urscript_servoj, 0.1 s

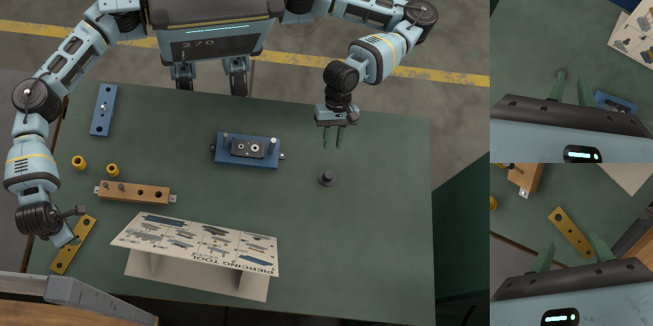R joints 100 50 -78 54 -91 94 -113, 574 -474 976, -6 11 -99, 89 46 0, 66. L joints 105 70 -80 134 -116 78 61, 460 281 1067, 57 -6 -82, -9 -100 0, 25. Torso joints 468. Base. Camera 931 -120 2349, -33 11 -94, 16 99 5
servoj([1.7503, 0.8663, -1.3601, 0.9404, -1.5917, 1.6464, -1.9788]) # right
rq_move(102) # right
servoj([1.8362, 1.2231, -1.3919, 2.3469, -2.0241, 1.3591, 1.0639]) # left
rq_move(198) # left
set_torso([0.468])
set_base([0.000, 0.000, 0.0000])

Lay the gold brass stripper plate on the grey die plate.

servoj([1.7128, 0.8474, -1.3884, 0.9097, -1.6546, 1.5635, -2.2563]) # right
servoj([1.8341, 1.2227, -1.3931, 2.3474, -2.0273, 1.3580, 1.0653]) # left
set_base([0.000, 0.000, 0.0001])
